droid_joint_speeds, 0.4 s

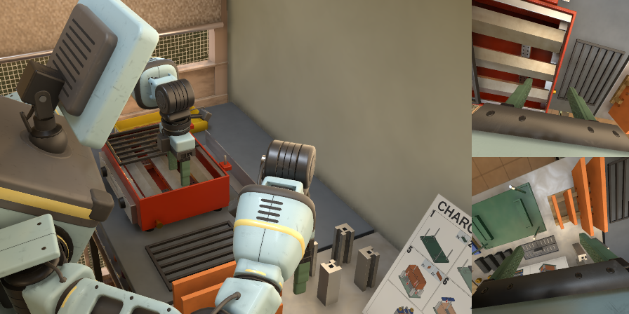R joints 129 56 -70 104 -78 115 -129, 477 -318 242, 0 0 -100, 0 100 0, 110. L joints 135 43 -90 120 103 -93 -97, 427 162 152, 0 0 -100, 9 -100 0, 70. Torso joints 345. Base. Camera 107 -1007 943, 32 79 -53, 93 -37 0

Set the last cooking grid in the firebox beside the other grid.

[0.00, 0.00, 0.00, 0.00, 0.00, 0.00, 0.00, 0.00, -0.03, -0.71, -0.03, -0.36, -0.03, 0.11, 0.33, 0.37, 0.001, 0.000, 0.000, 0.000]
